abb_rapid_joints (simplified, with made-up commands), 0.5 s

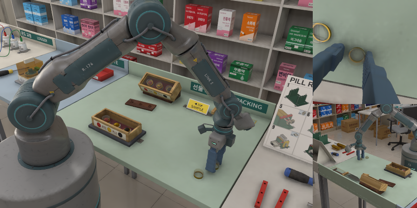R joints 54 48 94 0 37 44, 376 -478 864, 0 1 -100, 99 -14 0, 43. Torso joints 221. Base. Camera -410 -631 1574, 76 40 -52, 47 -88 2
MoveAbsJ [54.2,48.2,94.5,0.3,37.4,43.6], v10, fine, tool0;
g_MoveTo 42.6;
Set_torso [220.8];
Set_base [0.0,0.0,0.0];

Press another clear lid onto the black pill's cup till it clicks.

MoveAbsJ [54.3,48.2,94.4,0.3,37.6,43.6], v10, fine, tool0;
g_MoveTo 26.9;
Set_base [0.2,0.0,0.0];
